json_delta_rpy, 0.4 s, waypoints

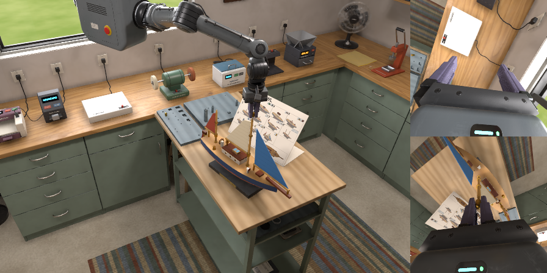R 24 -788 425, 0 0 -100, -71 70 0, 14. L 266 428 459, -34 5 -94, 21 98 -3, 94. Base. Camera -1086 -1342 1237, 64 47 -61, 59 -81 0

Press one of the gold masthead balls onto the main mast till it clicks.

{"right": {"position": {"x": 0.2, "y": 1.2, "z": -11.9}, "rotation": {"roll": -0.1, "pitch": 0.0, "yaw": 0.0}, "grip": 0.00}, "left": {"position": {"x": -0.1, "y": -0.1, "z": 0.0}, "rotation": {"roll": 0.0, "pitch": -0.1, "yaw": 0.0}}, "base": {"forward": 0.2, "left": 0.0, "turn_left": 0.0}}
